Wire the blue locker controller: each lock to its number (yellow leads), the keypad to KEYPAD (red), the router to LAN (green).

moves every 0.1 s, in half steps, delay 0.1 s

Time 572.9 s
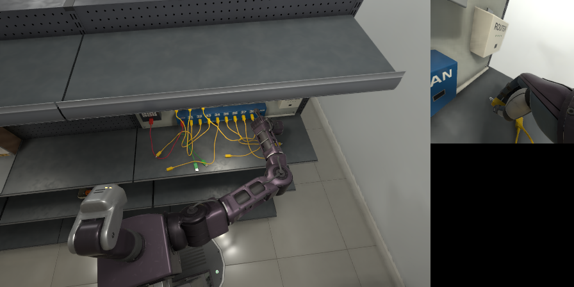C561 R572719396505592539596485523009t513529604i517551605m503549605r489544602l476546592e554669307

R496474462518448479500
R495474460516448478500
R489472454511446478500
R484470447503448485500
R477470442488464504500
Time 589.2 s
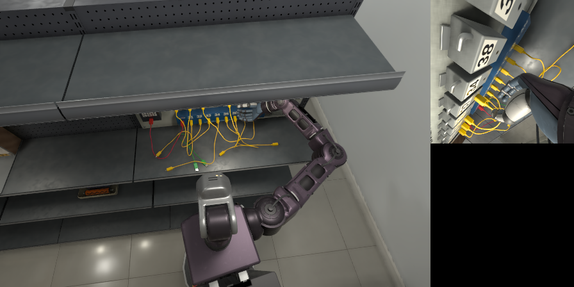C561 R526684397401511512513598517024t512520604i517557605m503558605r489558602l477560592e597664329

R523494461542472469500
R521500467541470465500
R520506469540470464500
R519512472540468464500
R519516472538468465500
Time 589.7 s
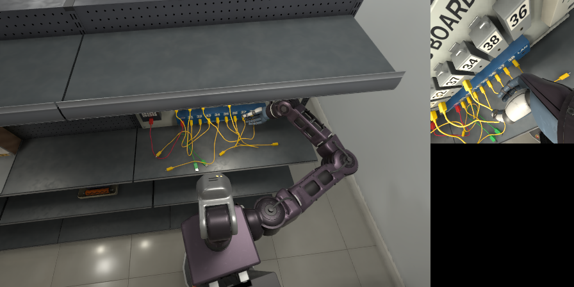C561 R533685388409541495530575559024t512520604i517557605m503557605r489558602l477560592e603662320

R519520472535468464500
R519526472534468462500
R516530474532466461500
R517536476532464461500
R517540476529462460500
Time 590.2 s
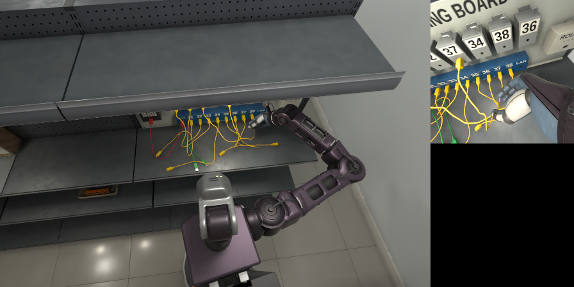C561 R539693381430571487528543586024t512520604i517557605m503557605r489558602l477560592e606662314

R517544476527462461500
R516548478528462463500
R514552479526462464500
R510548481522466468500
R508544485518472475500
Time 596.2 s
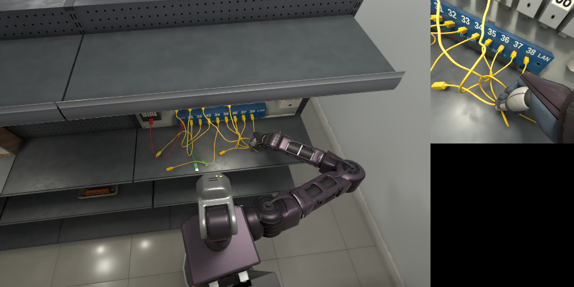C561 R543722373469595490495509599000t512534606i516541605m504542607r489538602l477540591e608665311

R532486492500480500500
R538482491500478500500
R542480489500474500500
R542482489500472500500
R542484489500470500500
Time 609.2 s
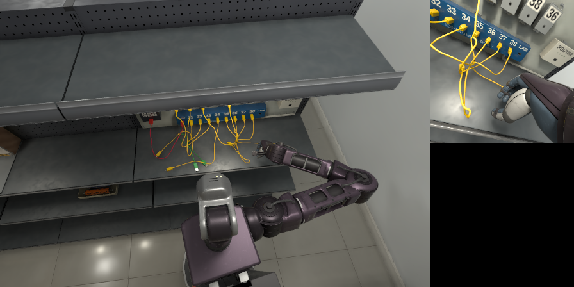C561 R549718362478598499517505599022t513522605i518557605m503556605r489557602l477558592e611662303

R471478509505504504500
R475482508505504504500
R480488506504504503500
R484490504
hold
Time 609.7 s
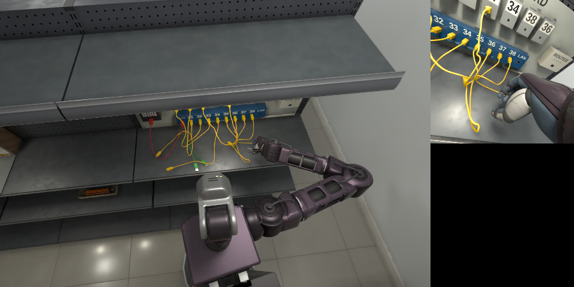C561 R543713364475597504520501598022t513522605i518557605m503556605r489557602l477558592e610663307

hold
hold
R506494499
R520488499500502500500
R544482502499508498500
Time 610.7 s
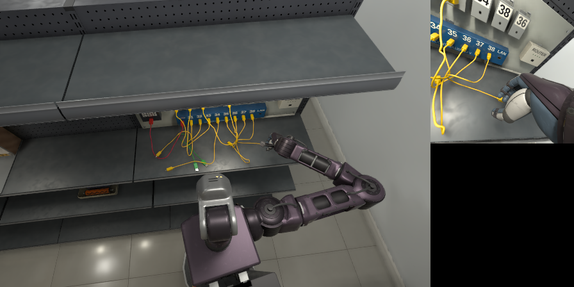C561 R561707365479598505533502594022t513522605i518557605m503556605r489557602l477558592e613660295

R607488510496528488500e505492461
R607488510496528488500e504496469
R606492508497530486500
R607492510497532486500
R603494512498532483500
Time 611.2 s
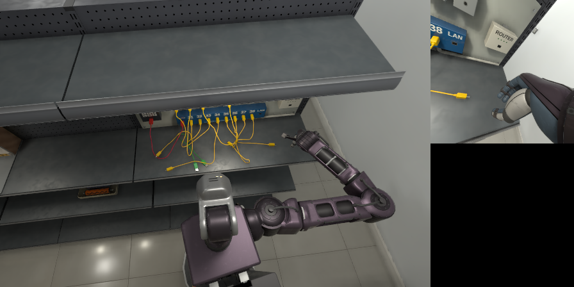C561 R589704367490599505555501584022t513522605i518557605m503556605r489557602l477558592e615658286

R597496513498532483500e498484505
R577498510498528488500e498486510
R551500507500520491500e498488510
R530498505501512493500e499494507
R515500503e498492505
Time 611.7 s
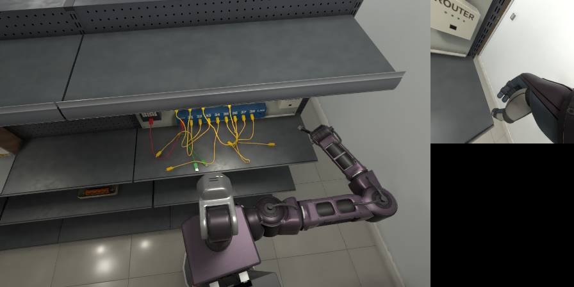C561 R612703370502600504573496568022t513522605i518557605m503556605r489557602l477558592e614656287

R505500502e499498503
hold
hold
hold
hold
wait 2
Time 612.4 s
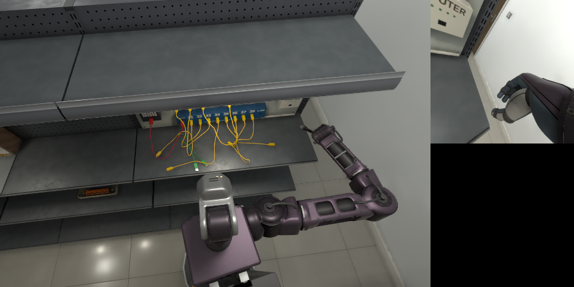C561 R614703370504600505575494566022t513522605i518557605m503556605r489557602l477558592e614655287

R496498500
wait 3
B500503500
B502510500
B504520500
B506532500
B507542500
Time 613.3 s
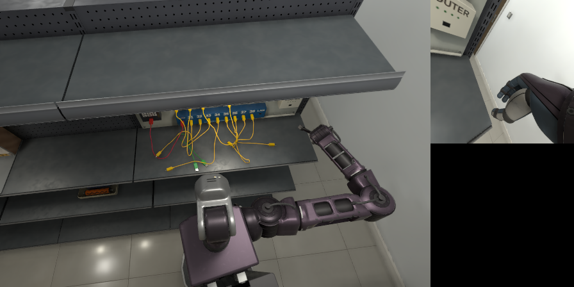C561 R611704370503600505575495566022t513522605i518557605m503556605r489557602l477558592e610655287

B509550500
B510557500
B511562500
B512566501
B512567501
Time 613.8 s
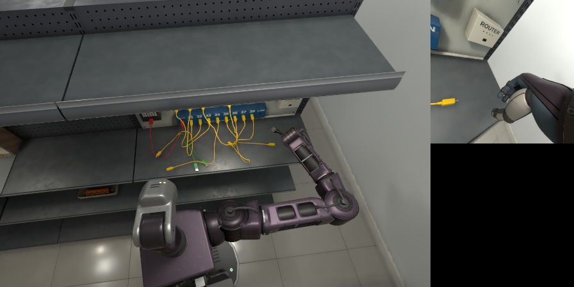C561 R583703367504600505575494566022t513522605i518557605m503556605r489557602l477558592e583655284

B512566500
B512565500
B511561500
B509555500
B508548500
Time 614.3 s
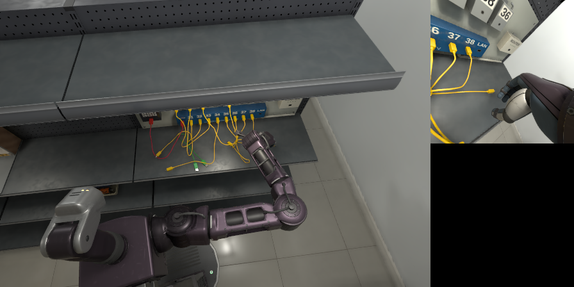C561 R547703364504600505574494566022t513522605i518557605m503556605r489557602l477558592e548655280

B507538500
B505527500
B503517500
hold
hold
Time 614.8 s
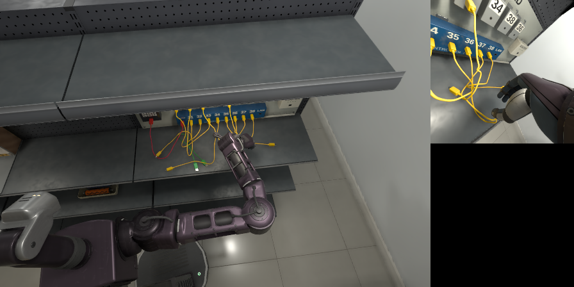C561 R528703361504600504575494566022t513522605i518557605m503556605r489557602l477558592e529655278

R502502499 B500500500
R497506499504500503500
R490510498506500503500
R488516499
R494524501500500500500
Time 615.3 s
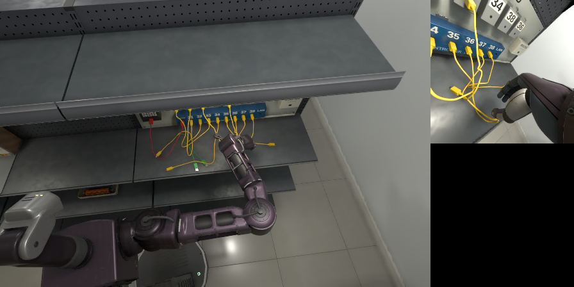C561 R528705361502600507575494566022t513522605i518557605m503556605r489557602l477558592e529655277

R496524502497500499500
R496518502495500498500
R494510501495500498500
R494506501496502497500
hold
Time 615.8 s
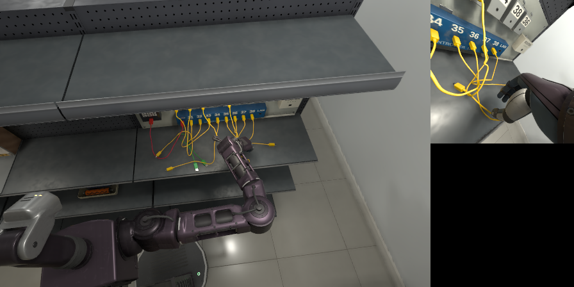C561 R528710362503600504575495566022t513522605i518557605m503556605r489557602l477558592e529656279

R497502499499500498500
hold
hold
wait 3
R496502502502502499500t500504499i500499500r500498500l500498500
R496508505503504501500t501508498i500496499m500498500
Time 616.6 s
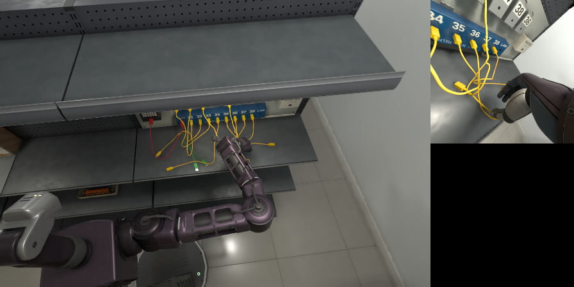C561 R527710362504600504575495566022t513522605i518557605m503556605r489557602l477558592e529656280

R495516507504506500500t500503499i500499500m500499500
R495520512507506501500t500505499i500497500m500499500
R492526515509508500500t499496501i500502500
R490532516511510499500t500501500i500499500m500499500
R489536514509508500500t500496501i500501500
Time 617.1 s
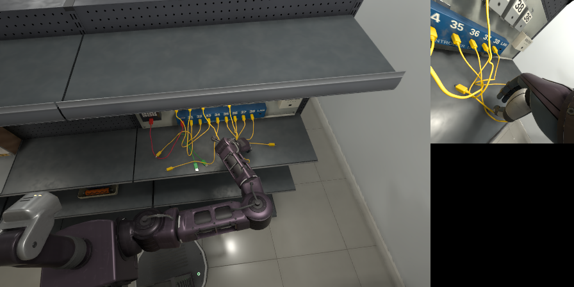C561 R527715364504600508578492562014t513528603i518554605m503555605r489555602l477557592e528657283

R491536514
R492532511
R491528509
R493520508
R494514505
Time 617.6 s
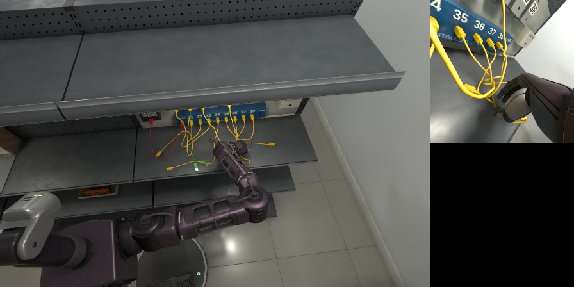C561 R525723367504599512580490559018t513524604i518555605m503554605r489555602l477557592e527659288

R496508502
hold
hold
Rt500505500i500496500m500496500r500495500l500495500
hold
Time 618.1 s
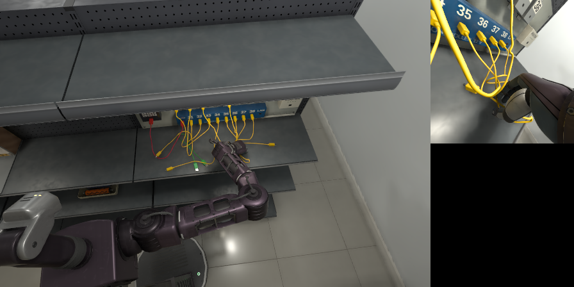C561 R525725368504599512580490559016t513525604i518554605m503554605r489554602l477556592e527660289

Ri500496500m500495500r500495500l500495500
Rt500504500i500496500m500495500r500495500l500495500
Rt500504500i500496500m500495500r500495500l500495500
Rt500504500i500495500m500495500r500494500l500495500
Rt500504500i500495500m500495500r500494500l500495500
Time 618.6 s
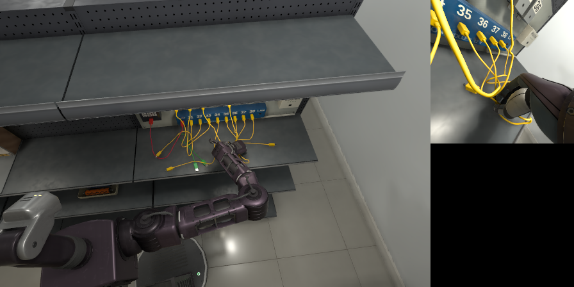C561 R525725368504599512580490559004t513531604i518548605m503547605r489547602l477548592e527660289

Rt500504500i500495500m500495500r500494500l500495500
Rt500505500i500494500m500495500r500494500l500495500
Rt500507500i500493499m500494500l500495500
Rt500508499i500493498
Rt500508498i499495499m501496498
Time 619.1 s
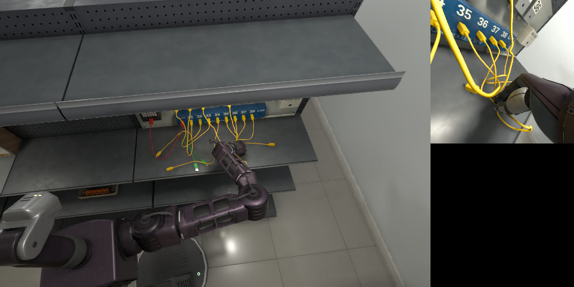C561 R525725368504599512580490559000t512531606i518544606m503542607r489539603l476541592e527660289

Rt501516496i499492498m501494497
Rt502521494i499492497m501493497
Rt502521493i499491496m501492496
hold
hold
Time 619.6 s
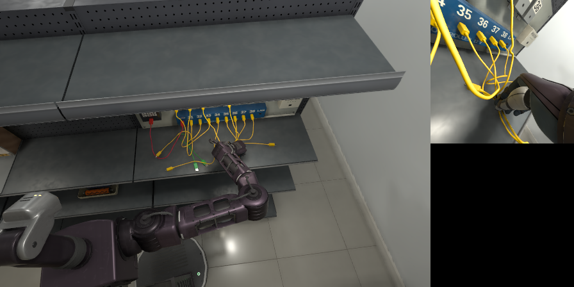C561 R524725368504599512580490559000t511535606i518539604m503542607r489538603l477540592e527660289

Ri499493497
hold
hold
Rt503516495i499495498m500493496r500502500l500502500
Rt502505498i500503501m500501498r500508500l498507501
Rt502493499i500512501m500510498r500513500l499515501
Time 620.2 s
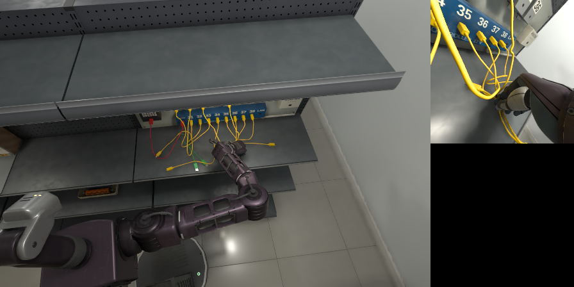C561 R525725368504599512580490559000t511535606i518539605m503543607r489539602l477540592e527660289

Rt502488499i500515501m501513500r500514500l500513500
Rt501485498i500516500m501512498r501508499l501512500
Rt500491500i499513499m501508499r500507500l501505499
Rt500497500i499509498m500504498r500504500l501503499
Ri499506499
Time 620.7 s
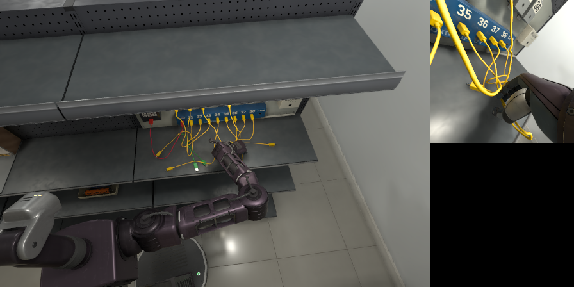C561 R525725368504599512580490559021t513523604i518556605m504558605r490553602l476557592e527660289

Ri499503500m500499499l500501500
Ri499501501
Ri500500501m500497500
Ri500500501m500496500
R499502498496500497500i500499501m500495500
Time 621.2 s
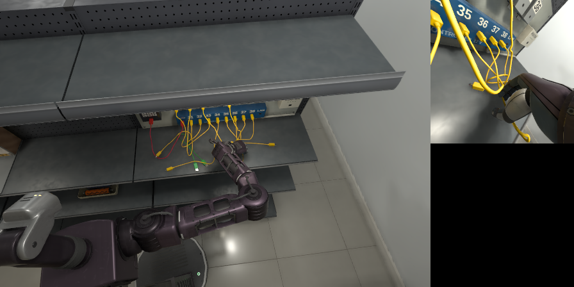C561 R525725368504599512580490559023t513523604i517559604m503559605r489556602l477558592e527660289

R499508498491502491500
R499508498489502492500t500505500i501498501m500495500r500495500l500495500
R497506499493500495500i501497500m500495500
Ri501496500m500495500r500495500l500495500
Rt500504500i500496500m500494499r500495500l500495500
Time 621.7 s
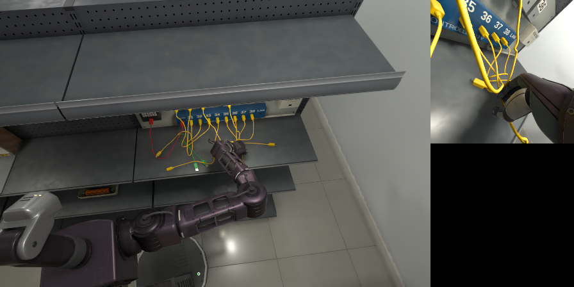C561 R525727368508599506580490559016t513526605i518554605m503555606r489553602l477554592e526661292

Rt500504500i500497500m500494499r500495500l500495500
R497498499t500504500i500497501m500494500r500495500l500495500
Rt500504500i500497501m500495500r500495500l500494500
Rt500504500i500496501m500494500r500495500l500495500
Rt500505500i500494500m500493499r500495500l500494500
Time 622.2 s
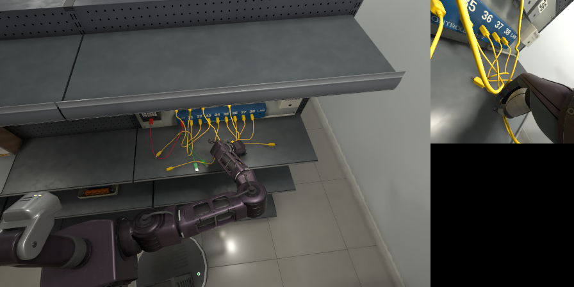C561 R525727368508599506580490559003t513532605i518547606m503548606r489545602l477546592e526661292

Rt500505500i500494499m500493499r500494500l500495500
Rt500505500i500494499m500493499
Rt500507499i500495498m501493499
Rt500508498i499496499m501496498
Rt501514496i499494498m501495497
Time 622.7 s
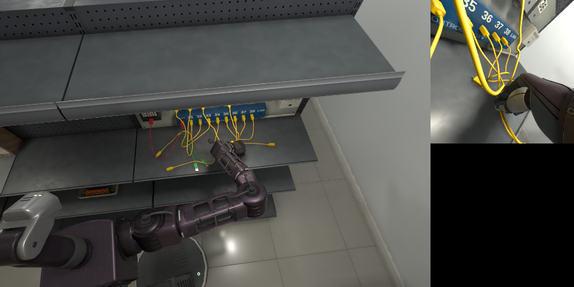C561 R525727368508599506580490559000t512533606i518540605m503542607r489538602l477540592e526661292

Rt502518494i499493497m501494496
hold
Rt502517494m501492497
hold
hold
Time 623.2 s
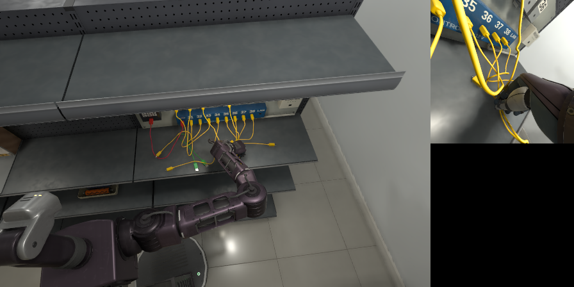C561 R525727368508599506580490559000t512535606i519540605m504543607r489538602l477540592e526661292

hold
Rt502518494
R497498499503500501500t503519493i498492496m500492496
R499496498504498503500
R500492496508496507500
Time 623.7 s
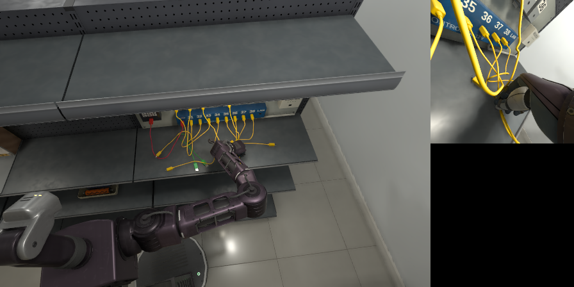C561 R525727368508599507580489559000t511536606i518540605m504542607r489538602l477540592e527661291

R500490496512494510500
R501486493518492513500
R503484494522490516500
R504480491525488518500
R504480491526488520500
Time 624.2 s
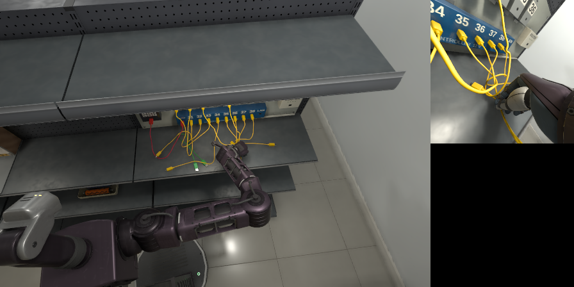C561 R525724367496598521577490563000t511536605i518540605m503542607r489538602l477540592e528658284

R505480493524486521500
R508482494522484520500
R510482493519482519500e502494456
R510482493519480519500e500494466
R512480494517478520500
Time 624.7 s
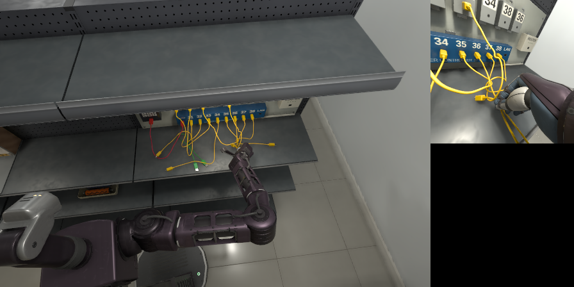C561 R527719366475590537570490571000t511536605i518540605m503542607r489538602l477540592e529654273

R514482493515478519500
R518480495514476518500
R517480498515476517500
R515480499514476518500
R510482497513478516500
